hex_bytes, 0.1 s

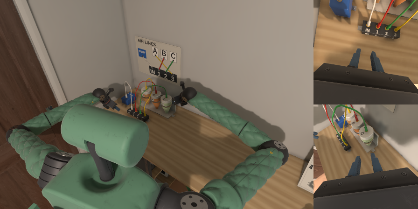R 76 853 1121, -31 69 65, 90 0 44, 30. L -356 970 1225, 35 87 36, 72 -1 -70, 31. Base. Camera 1094, -4 61 79, 100 6 0

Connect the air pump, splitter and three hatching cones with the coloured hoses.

done
